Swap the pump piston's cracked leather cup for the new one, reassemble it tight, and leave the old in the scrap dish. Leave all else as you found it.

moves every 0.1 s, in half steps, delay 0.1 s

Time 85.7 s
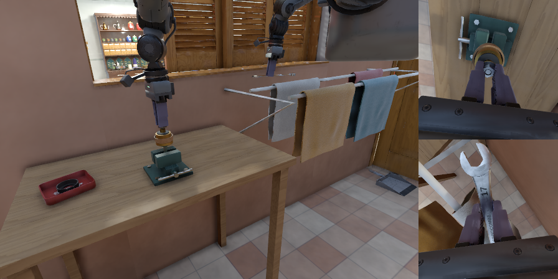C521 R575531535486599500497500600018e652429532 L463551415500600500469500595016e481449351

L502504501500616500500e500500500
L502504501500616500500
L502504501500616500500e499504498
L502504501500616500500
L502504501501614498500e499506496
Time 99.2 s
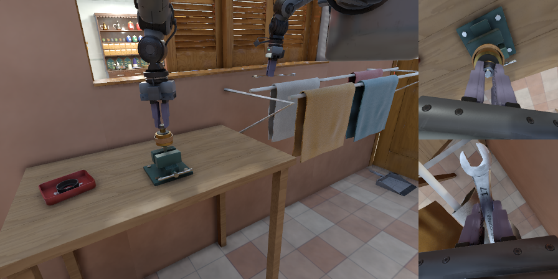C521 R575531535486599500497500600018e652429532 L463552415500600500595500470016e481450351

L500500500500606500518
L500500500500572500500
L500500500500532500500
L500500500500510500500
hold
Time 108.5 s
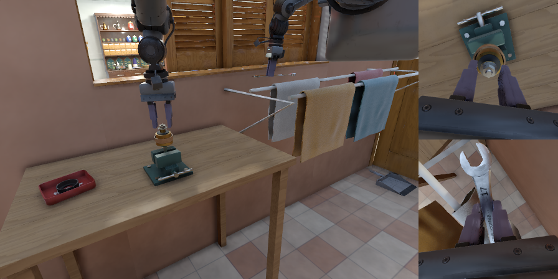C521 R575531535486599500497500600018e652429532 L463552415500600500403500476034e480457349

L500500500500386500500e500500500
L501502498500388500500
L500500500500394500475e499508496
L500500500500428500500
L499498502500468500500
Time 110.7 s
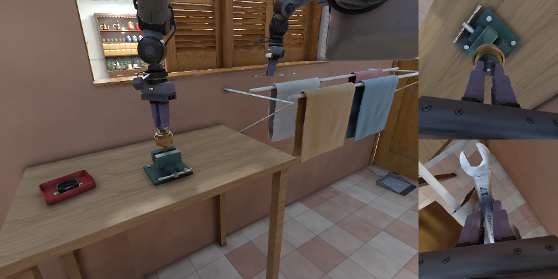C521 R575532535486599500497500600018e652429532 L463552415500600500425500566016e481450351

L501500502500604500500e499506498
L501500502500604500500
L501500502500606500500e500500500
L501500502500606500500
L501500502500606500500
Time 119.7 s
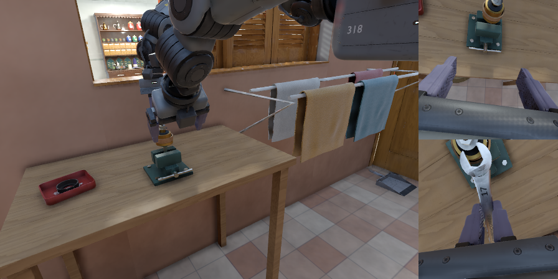C521 R455552438503599487402500479018e510436473 L477543379478571567592492538094e551474291

L454500601520508518500
L463500579516506515500
L474500555511504512500
L486502527
hold
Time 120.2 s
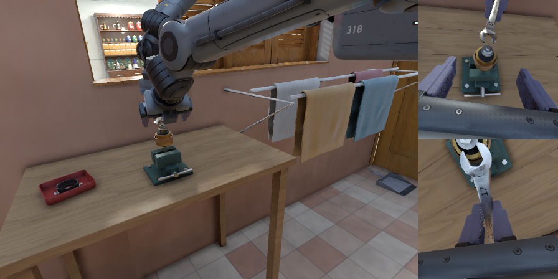C521 R455552438503599487402500479018e510436473 L468542401475557578595500531094e547481306

hold
hold
R501498496
R505498491500502500500
R506498487
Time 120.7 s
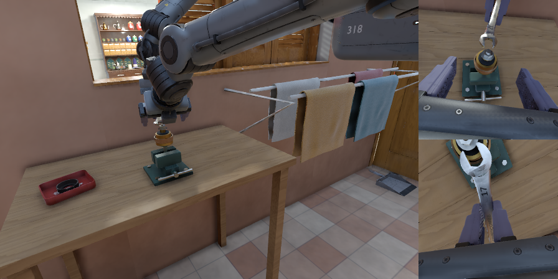C521 R455552438503599486402500479018e510435473 L467543402474557578595500531094e547482306

R508500486
R509502484
R509502484
R508502486
R506500487
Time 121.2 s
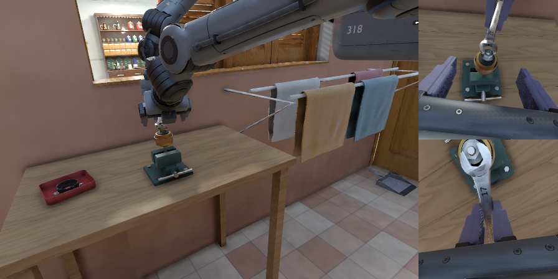C521 R458552433502599486402500480018e509435472 L467543401474558578595500532094e547482306

R504500493
hold
hold
hold
R509500498501512498500
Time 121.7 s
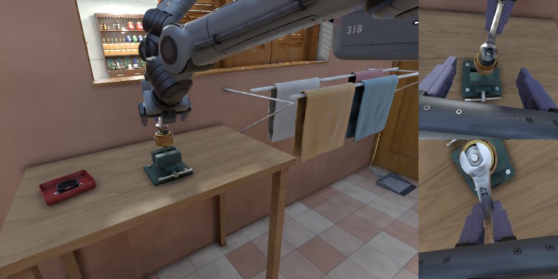C521 R458552432502599487402500480018e509435472 L467543402474557578595500532094e547482306

R516500501501526498500
R521498500498530499500
R521498500498532499500
R521500498498532499500
R522500496498532499500
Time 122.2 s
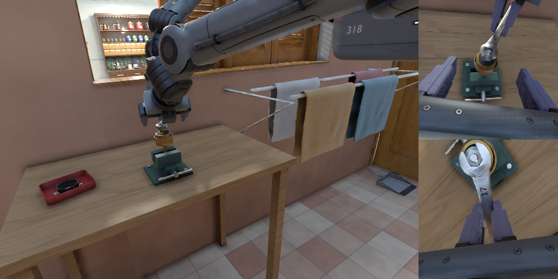C521 R463552433499599487400499506018e512436477 L467543402474557578595500532094e547482306

R522500496499534498500
R523500494499534498500
R523500492499534498500
R523500492499534498500
R524500490498536499500
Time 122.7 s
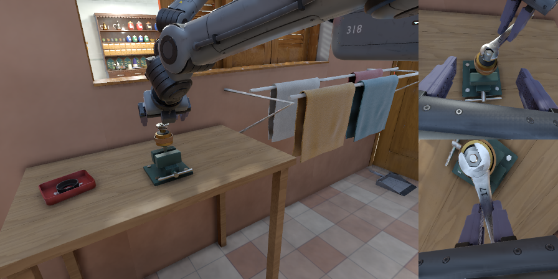C521 R467552432495599488406499534018e514437482 L467543402474557578595500532094e547482306

R522500490498534499500
R515500492499522498500
hold
hold
R513500491497520497500
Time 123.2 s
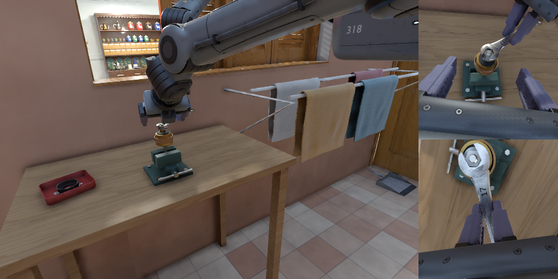C521 R470552431493599489411499546018e515437483 L467543402474557578595500532094e547482306

R520500487497534497500
R523500484498538499500
R521500483498536499500
R520500481497536497500
R520500481497538497500
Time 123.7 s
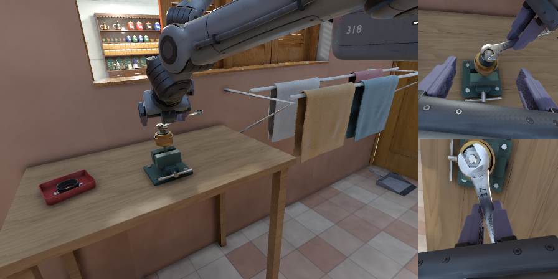C521 R474552429490599491427498568019e515438484 L467543402474557578595500532094e547482306

R521500479497538497500
R519500478497536497500
R514500481497526497500
R510500486
hold
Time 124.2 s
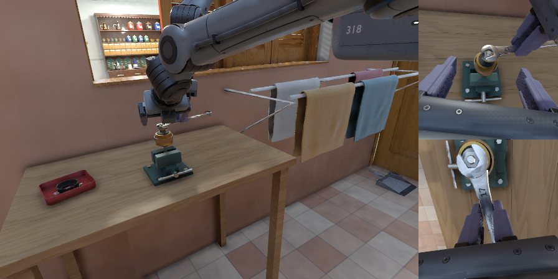C521 R476552427488599494442498581019e514438482 L467543402474557578595500532094e547482306

hold
R505500491496502499500
R504500495496496499500
R501500496497494497500
R500500500499494498500
R507500510498496499500
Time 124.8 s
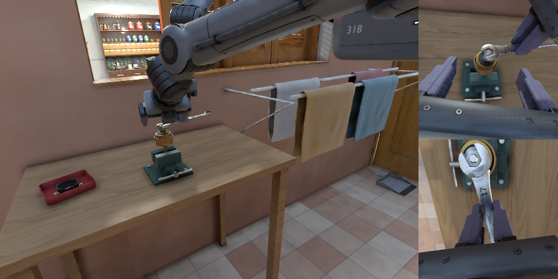C521 R476552427489599492437500578018e515438483 L467543402474557578595500532094e547482306

R516500523
R528498539e529518544
R531496544500504500500
R534498547500520500500
R536502550500538500500
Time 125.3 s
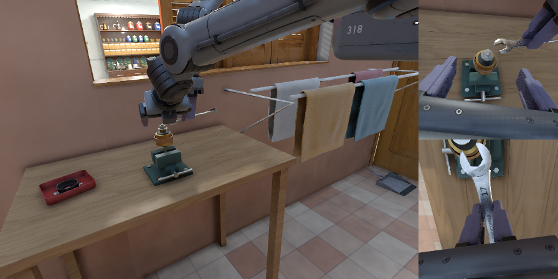C521 R483552437489599492442500582018e524443496 L467543401474557578595500531094e547482306

R529508544501554498500
R522512533502564499500 L501496498
R517512528502566501500 L503482484
R514512525500568500500 L509470469
R518512524500568500500 L513462462
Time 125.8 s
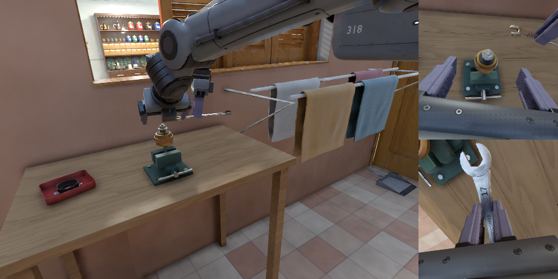C521 R489555446486599499498500600018e529450503 L468539398474558578595500532094e548479302

R518512524500568500500 L513460462
R516514525500568500500 L513462464
R517520526501568498500 L511466470
R517532526502566499500 L505480483
R516548523500560500500
